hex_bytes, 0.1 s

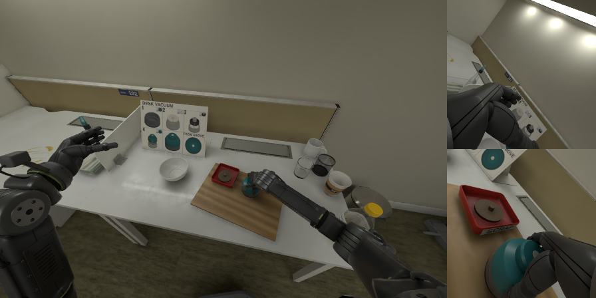R 138 667 433, 0 100 -1, -6 1 100, 81, tips 12 -3 105, 19 95 99, 4 94 103, -10 91 102, -23 89 85. L -299 260 312, 65 11 75, 75 -4 -65, 81, tips 13 10 103, 18 -89 104, 3 -89 105, -11 -90 102, -24 -88 86. Base. Camera 718, 0 69 72, 100 0 0

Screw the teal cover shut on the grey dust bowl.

80680C7F67F48078B81AA81378D7F380D8377E68008367E6800800800800800800800800800800800800000800800800800800800800800800800800800800800800800800800
